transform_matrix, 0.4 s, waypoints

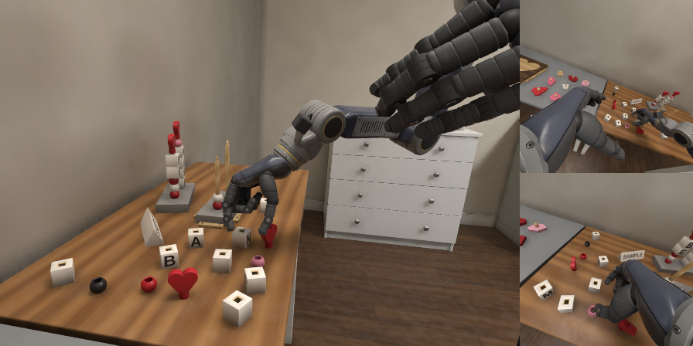R 572 -109 73, 16 38 -91, 93 -37 1, 27, tips 15 17 124, 15 76 125, 6 43 74, -10 40 66, -21 39 59. L 445 161 320, 8 -80 -59, -99 -15 6, 96, tips 15 12 123, 21 -106 124, 4 -106 125, -13 -107 122, -28 -104 102. Base. Camera 644 400 321, -17 -94 -28, -98 17 2
right matrix: 0.334 0.928 0.165 0.572 0.845 -0.372 0.385 -0.109 0.418 0.011 -0.908 0.073; gripper: 0.027; thumb: 0.015 0.017 0.124; index: 0.015 0.076 0.125; middle: 0.006 0.043 0.074; ring: -0.010 0.040 0.066; little: -0.021 0.039 0.059
left matrix: 0.136 -0.987 0.083 0.445 -0.579 -0.147 -0.802 0.161 0.804 0.061 -0.592 0.320; gripper: 0.096; thumb: 0.015 0.012 0.123; index: 0.021 -0.106 0.124; middle: 0.004 -0.106 0.125; ring: -0.013 -0.107 0.122; little: -0.028 -0.104 0.102
base: 0.000 0.000 0.000

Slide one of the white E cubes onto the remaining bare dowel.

right matrix: -0.005 1.000 -0.005 0.569 0.909 0.006 0.417 -0.030 0.417 -0.003 -0.909 0.066; middle: 0.007 0.043 0.074
left matrix: 0.135 -0.987 0.083 0.445 -0.579 -0.147 -0.802 0.160 0.804 0.060 -0.592 0.320
